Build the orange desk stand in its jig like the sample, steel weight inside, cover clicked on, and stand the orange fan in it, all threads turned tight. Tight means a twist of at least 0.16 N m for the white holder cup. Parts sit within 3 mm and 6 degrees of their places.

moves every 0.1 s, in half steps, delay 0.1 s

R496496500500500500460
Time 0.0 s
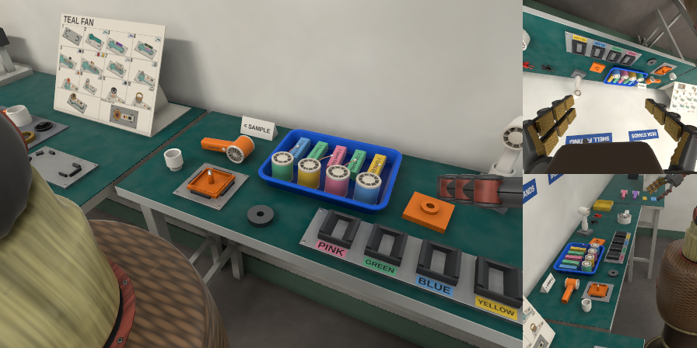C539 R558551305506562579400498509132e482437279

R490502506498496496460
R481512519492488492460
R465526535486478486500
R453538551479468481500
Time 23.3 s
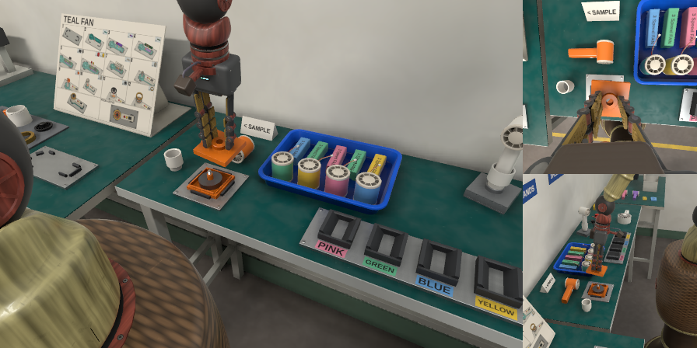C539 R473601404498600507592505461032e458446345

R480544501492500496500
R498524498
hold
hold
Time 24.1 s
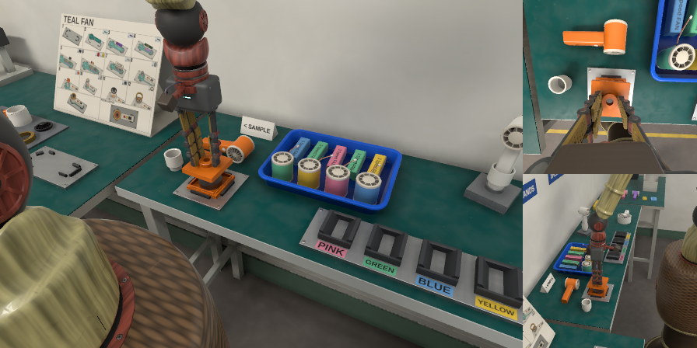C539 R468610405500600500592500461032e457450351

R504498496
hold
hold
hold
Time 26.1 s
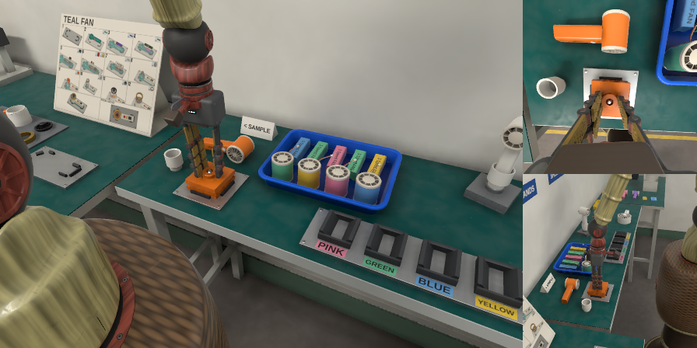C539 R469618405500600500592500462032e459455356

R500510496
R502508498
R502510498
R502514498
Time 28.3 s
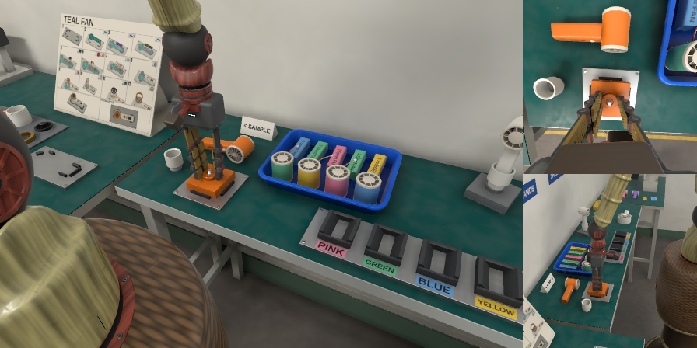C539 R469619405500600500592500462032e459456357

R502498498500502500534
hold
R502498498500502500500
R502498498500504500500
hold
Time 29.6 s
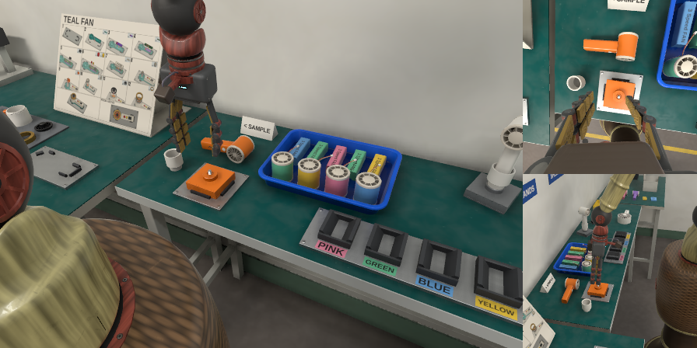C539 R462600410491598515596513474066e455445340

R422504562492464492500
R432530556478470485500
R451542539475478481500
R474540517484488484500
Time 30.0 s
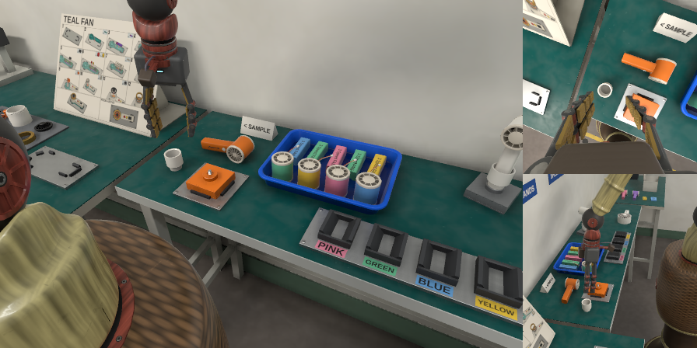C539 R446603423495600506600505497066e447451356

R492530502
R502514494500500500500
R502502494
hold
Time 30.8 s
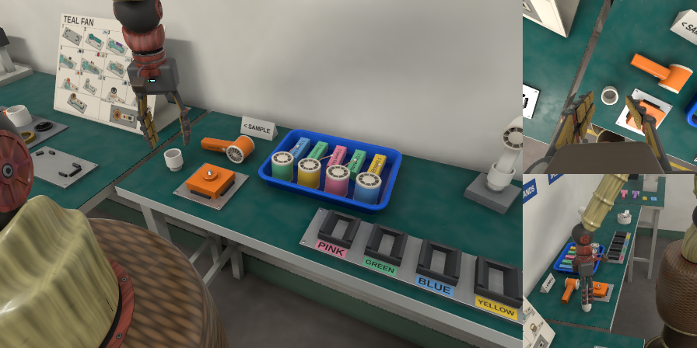C539 R444609424500600500600500500066e445455361

R500530498
R500544496
R500546498
R500538496
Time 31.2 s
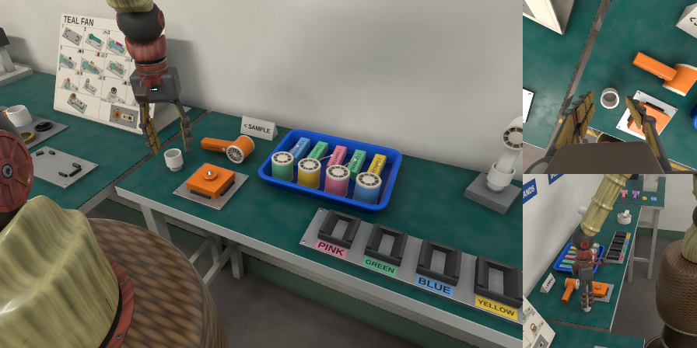C539 R444617424500600500600500500066e445460366

R500522496
R500508496
hold
hold
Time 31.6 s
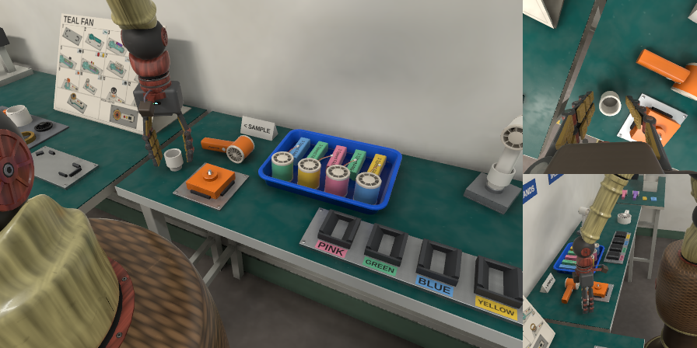C539 R444622424500600500600500500066e445462368

R500496500502500500465
hold
hold
hold
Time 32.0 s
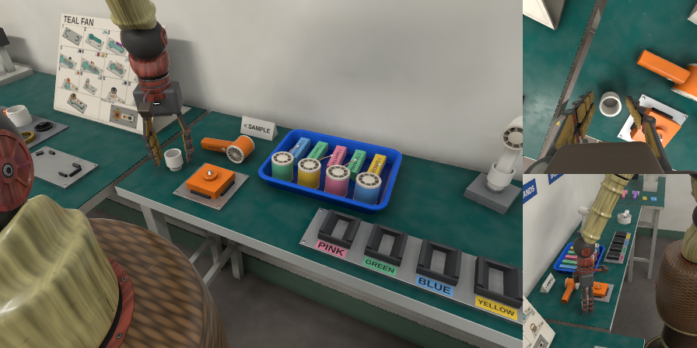C539 R444622424500600501600500500060e445462368

hold
hold
hold
hold
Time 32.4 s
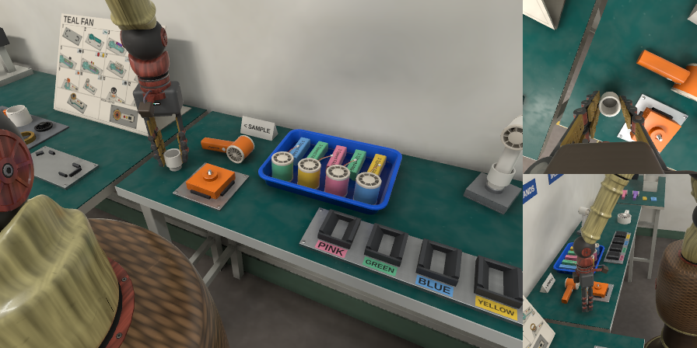C539 R444622424500600501600500500040e445462368

hold
hold
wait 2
R502474496
R504448496502498498500
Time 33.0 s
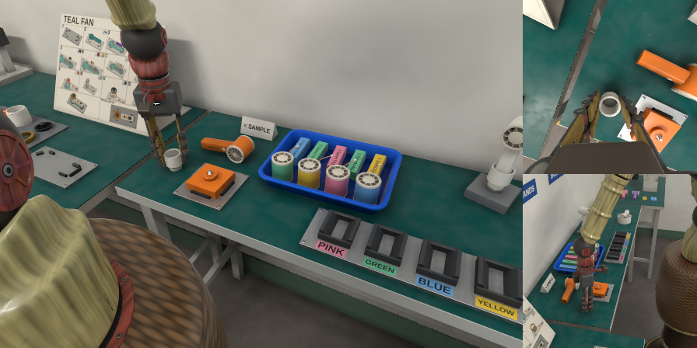C539 R444621424500600501600500500039e445461366

R516420488508490492500
R529404477516480484500
R547400463519470475500
R563414452515462472500
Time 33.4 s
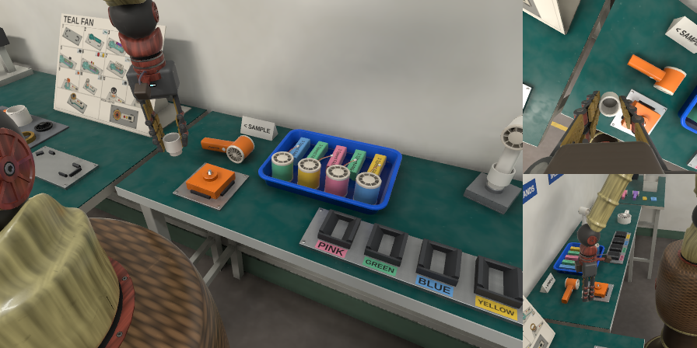C539 R448604421507599510599492510039e445447349

R575456446500456482500
R576500444484454496500
R567532452474460511500
R551544461473470519500
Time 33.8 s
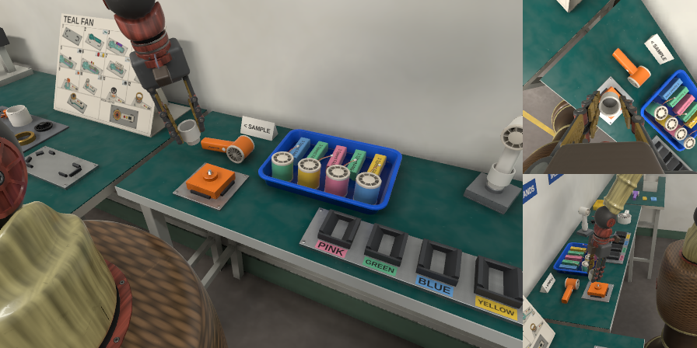C539 R463598410511599511590485542039e452443344

R531544473480480517500
R513538482492490508500
R504522488498496502500
R500506494
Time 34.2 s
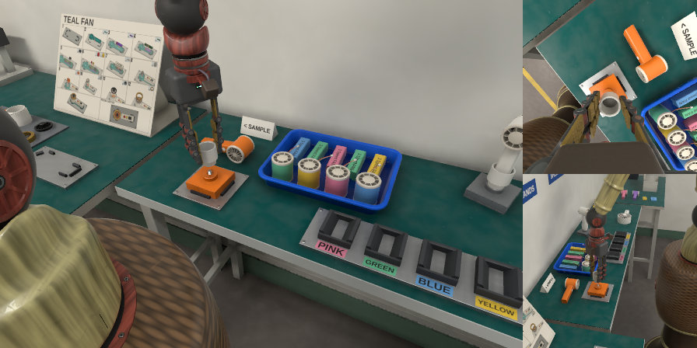C539 R469607405500600500585500553039e458448351

hold
hold
hold
hold
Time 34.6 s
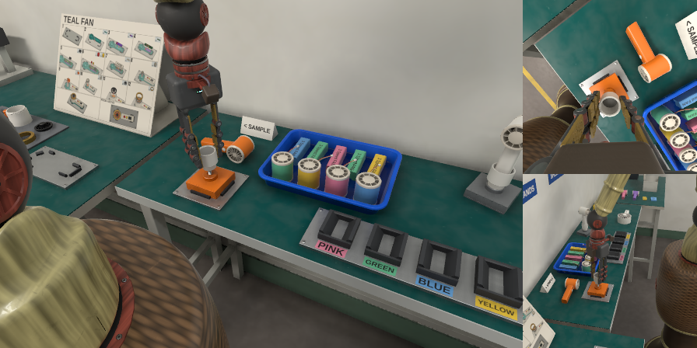C539 R469607405500600500584500554039e458448352

R500498496
R498502496502500502500
R498506496
R500508496
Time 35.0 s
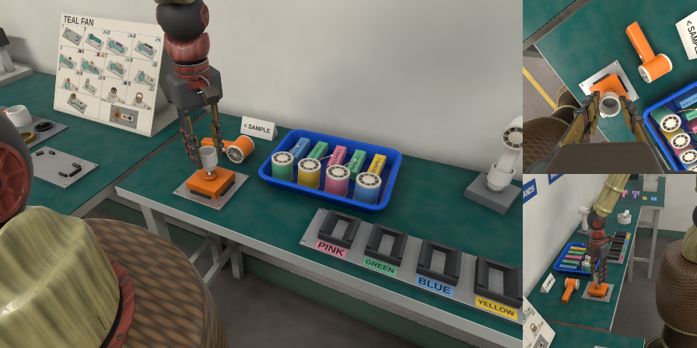C539 R469608405499600500584500554039e458448352

R500508498
R500508498
R502508498
R502504498
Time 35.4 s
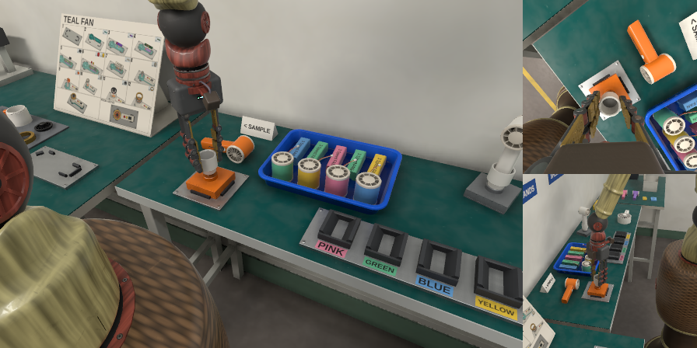C539 R468611405499600500584500554039e459450354

R500502496
hold
hold
R502500496502546500500
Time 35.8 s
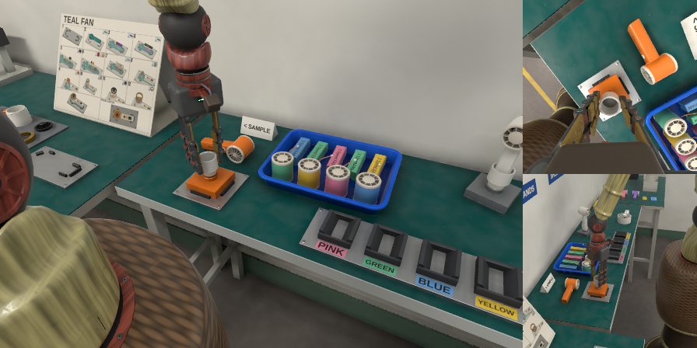C539 R469611405499600500584501554039e459450354

R502500496500592502500
R500500496500610502500
R500500496500612502500
R498500496500612502500
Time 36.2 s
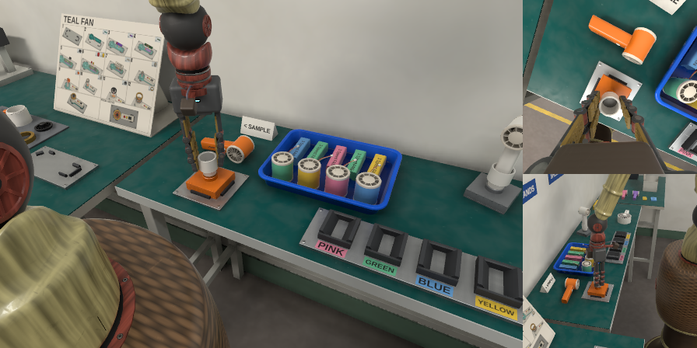C539 R469612405499600501598501482039e459450354

R498500496500612502500
R498500496500612502500
R498500496500612502500
R496500496500612504500
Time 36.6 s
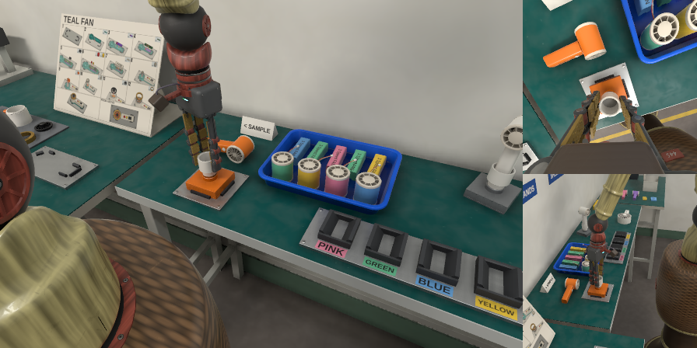C539 R469612405500600501553500415039e459450354

R496500498500612504500
R496500498500612504500
R496500500502612502500
R496500500502612502500
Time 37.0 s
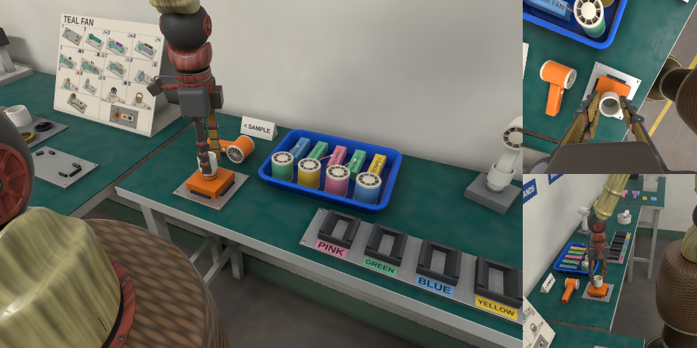C539 R469612405500600500474500404039e459450354

R496500502502612502500
R496500502502612502500
R496500502502612502500
R498500504502612504500
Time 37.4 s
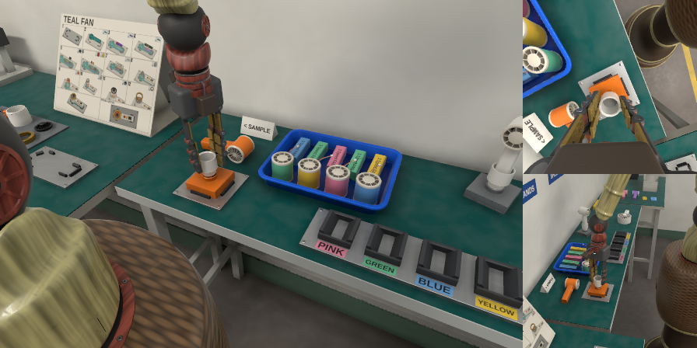C539 R469612404500600500411500454039e458450354

R498500504502604504500
R498500504500566502500
hold
R498500504502504502500
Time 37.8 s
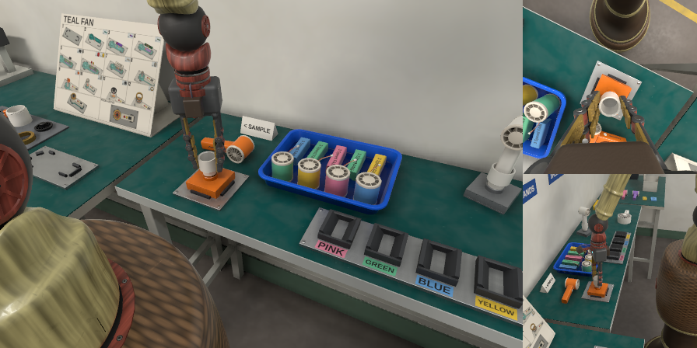C539 R469612404500600500400500502039e459450354

hold
hold
R500500502502498502510
hold
R500500500502498502500
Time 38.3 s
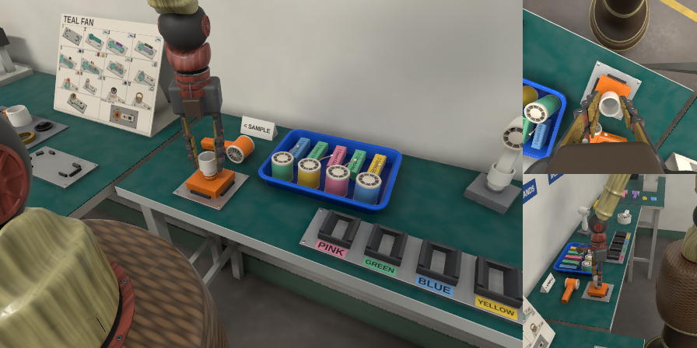C539 R469612404500600500400500502039e459450354

R500500500502490502500
R500500500502452502500
R500496498502410500500
R500494498502392500500
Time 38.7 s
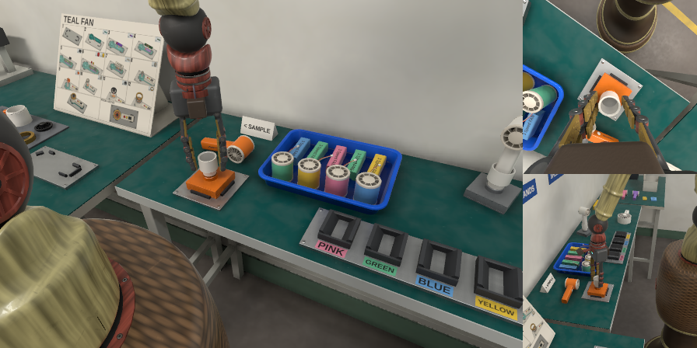C539 R469612405499600501403499477050e459451354

R500496496500388500500
R502498496500388498500
R502498498502388498500
R500496498502388500500
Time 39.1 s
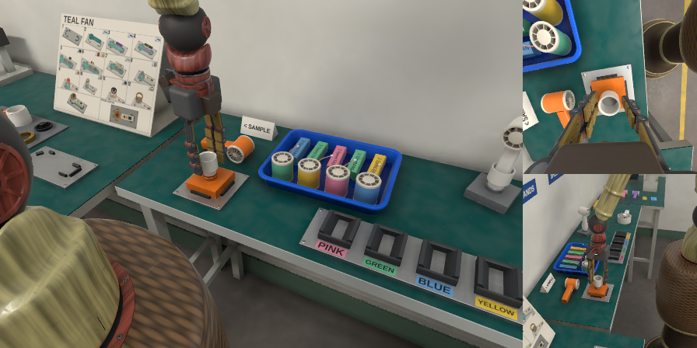C539 R469612405499600501461501408050e459450354

R500496496500388500500
R502496498500388498500
R502498498500388498500
R500498498500388498500
